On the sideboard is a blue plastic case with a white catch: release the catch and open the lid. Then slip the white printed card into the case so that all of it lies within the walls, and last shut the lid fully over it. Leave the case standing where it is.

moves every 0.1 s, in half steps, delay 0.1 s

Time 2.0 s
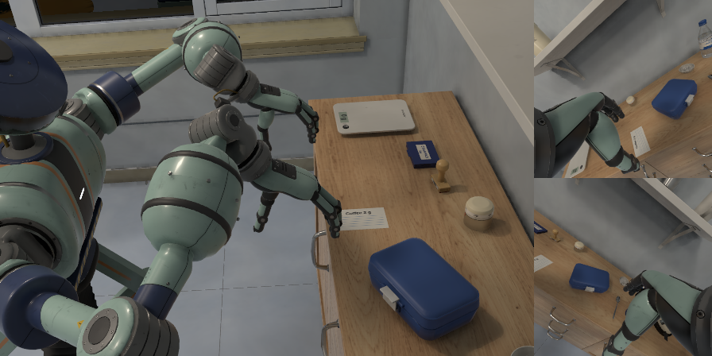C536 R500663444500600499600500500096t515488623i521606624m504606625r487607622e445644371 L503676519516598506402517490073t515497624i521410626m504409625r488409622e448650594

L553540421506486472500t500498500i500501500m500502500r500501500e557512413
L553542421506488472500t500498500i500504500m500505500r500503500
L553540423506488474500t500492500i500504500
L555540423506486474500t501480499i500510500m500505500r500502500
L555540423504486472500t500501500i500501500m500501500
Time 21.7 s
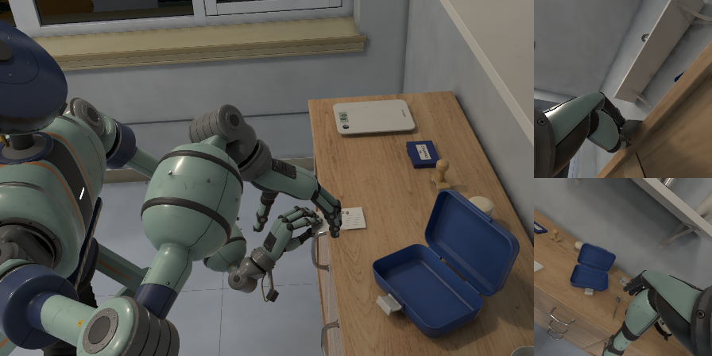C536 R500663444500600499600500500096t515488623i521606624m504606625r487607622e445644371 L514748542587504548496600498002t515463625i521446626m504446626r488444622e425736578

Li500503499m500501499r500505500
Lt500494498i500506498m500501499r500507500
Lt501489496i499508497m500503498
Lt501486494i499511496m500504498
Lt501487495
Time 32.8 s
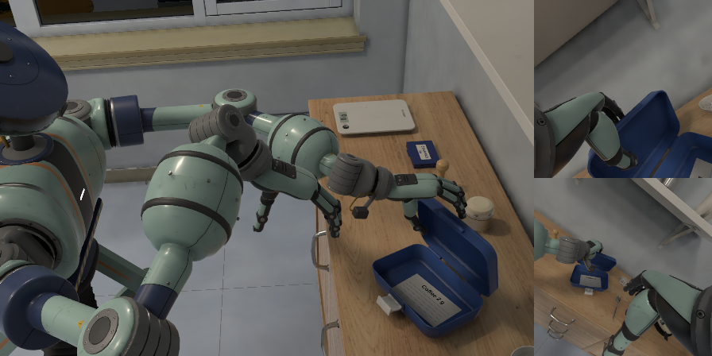C536 R500663444500600499600500500096t515488623i521606624m504606625r487607622e445644371 L572706487551586501414551498064t515493624i521414626m504414625r488413622e469674550

L471504454500482496500
L467504456502476494500
L462514462502472494500
L460522472502468492500
L457534477502468492500
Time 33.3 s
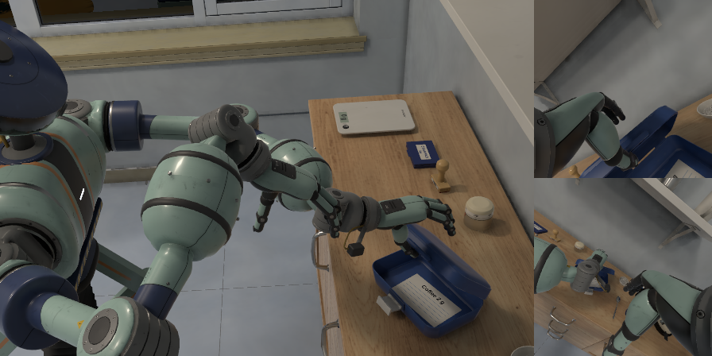C536 R500663444500600499600500500096t515488623i521606624m504606625r487607622e445644371 L564710477554583515420556479065t515493624i521414626m504414625r488413622e470677534

L457544481502470492500
L463550484502476494500
L471548486502482496500
L482530493500488498500
L490510499500496500500
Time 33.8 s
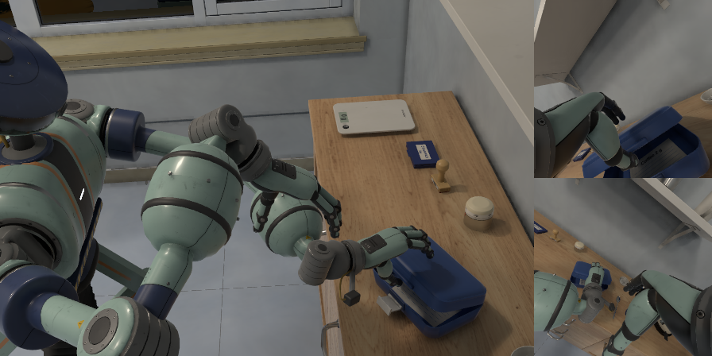C536 R500663444500600499600500500096t515488623i521606624m504606625r487607622e445644371 L556721473554580527428560465065t515493624i521414626m504414625r488413622e467684523

hold
L496496504
Lt500499500
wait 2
L498498504
hold
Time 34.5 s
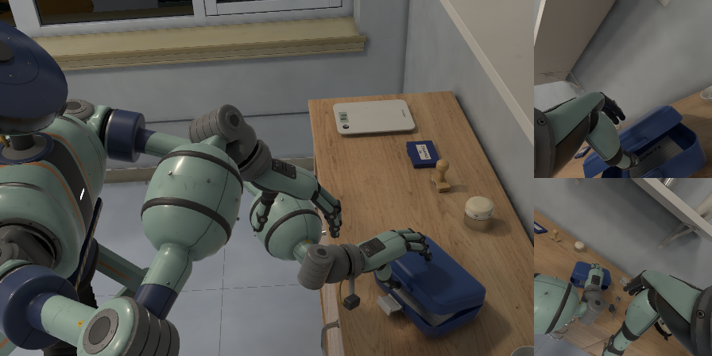C536 R500663444500600499600500500096t515488623i521606624m504606625r487607622e445644371 L556722473554580527428560465064t515493624i521414626m504414625r488413622e467685521

Lt500498500
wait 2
L492510500
L488524497
L488526497
L490518499
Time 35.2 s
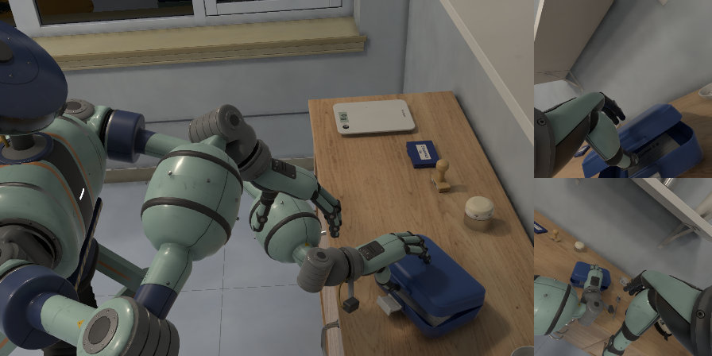C536 R500663444500600499600500500096t515488623i521606624m504606625r487607622e445644371 L555725473554580527428560465063t515492624i521414626m504414625r488413622e466688521

L492512500t501500500
L492510500t500501500
L494508500
L494506500
L496504502
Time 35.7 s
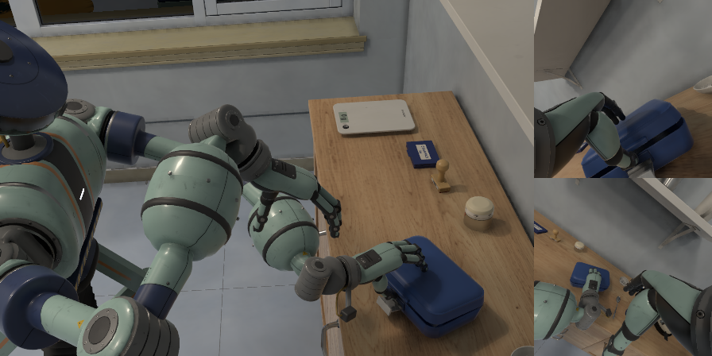C536 R500663444500600499600500500096t515488623i521606624m504606625r487607622e445644371 L554729473554580527428560465063t515492624i521414626m504414625r488413622e466689520

L496504502
L498502502
L496502502t500499500
L492498500
L490498499
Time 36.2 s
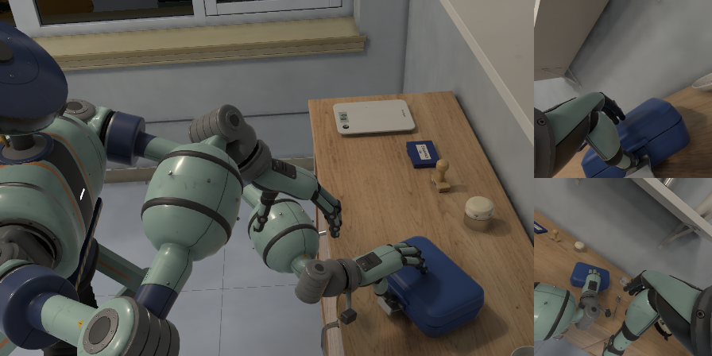C536 R500663444500600499600500500096t515488623i521606624m504606625r487607622e445644371 L554730473554580527428560465064t515493624i521414626m504414625r488413622e465690520

L490496497
L490492497
L488486497
L488478499
L486466497
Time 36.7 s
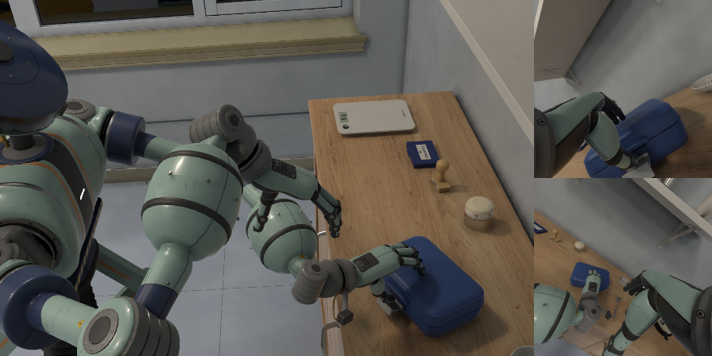C536 R500663444500600499600500500096t515488623i521606624m504606625r487607622e445644371 L553729472554580527428560465064t515493624i521414626m504414625r488413622e465690521

L486460497
L490472497
hold
hold
L496498502
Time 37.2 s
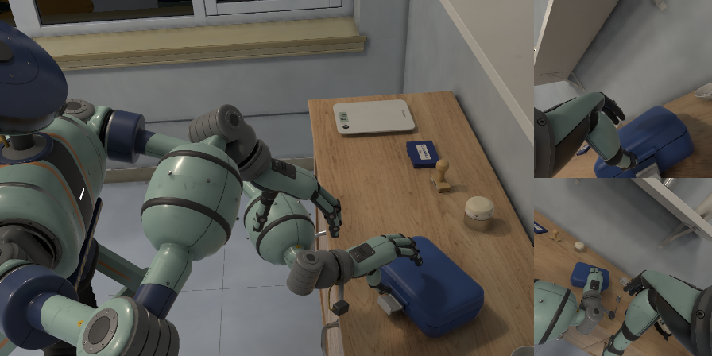C536 R500663444500600499600500500096t515488623i521606624m504606625r487607622e445644371 L551722471554580527428560465064t515493624i521414626m504414625r488413622e466687522

L494494502t500502500i500498500m500498500r500498500
L488474499t500505500i500494500m500494500r500494500
L476452497t500509500i500491500m500491500r500491500
L458442503500506500500t500511500i500490500m500490500r500490500
L441444514500512502500i500493500m500493500r500493500
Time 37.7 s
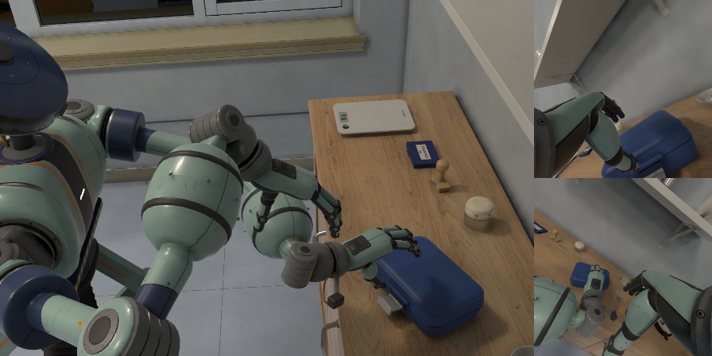C536 R500663444500600500600500500096t515488623i521606624m504606625r487607622e445644371 L546714470554580526428560466082t515502625i521404626m504405625r487404622e468683526

L428452530500514502500
L419460539500518502500
L419464539498520504500e503486580
L424466535500518504500
L438474528500512504500
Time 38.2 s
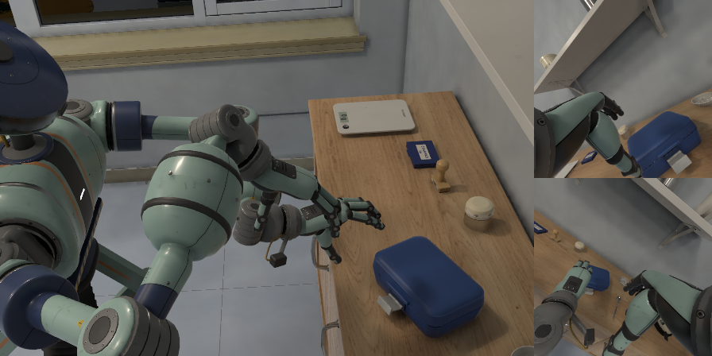C536 R500663444500600499600500500096t515488623i521606624m504606625r487607622e445644371 L526703479556581515422558478090t515506624i521401626m504401625r487401622e469679548

L459484520500508502500
L479492509
L492496504
L496498500
hold
hold
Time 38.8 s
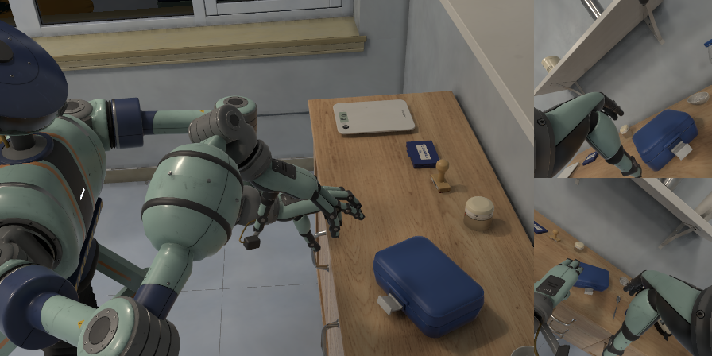C536 R500663444500600499600500500096t515488623i521606624m504606625r487607622e445644371 L521701482556582513421558481090t515506624i521401626m504401625r487401622e469679552

hold
hold
L498500498
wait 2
L496498500
hold
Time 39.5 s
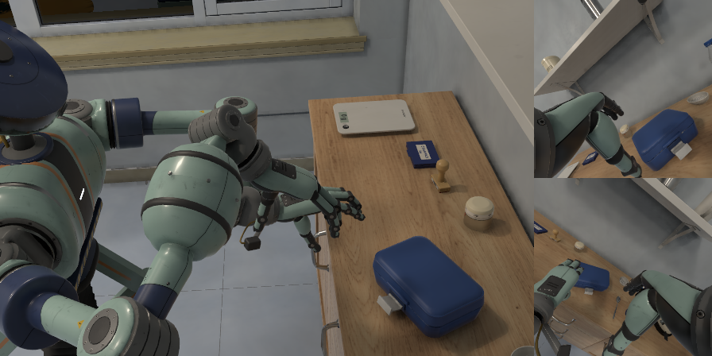C536 R500663444500600499600500500096t515488623i521606624m504606625r487607622e445644371 L521701481556582513421558481090t515506624i521401626m504401625r487401622e469679552

hold
hold
hold
hold
hold
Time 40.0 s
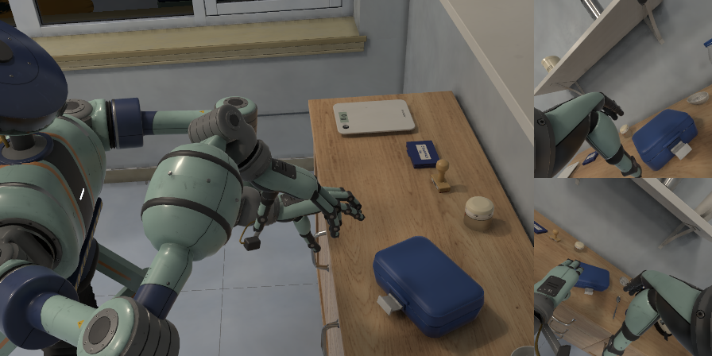C536 R500663444500600499600500500096t515488623i521606624m504606625r487607622e445644371 L521701481556582513421558481090t515506624i521401626m504401625r487401622e469679552

done
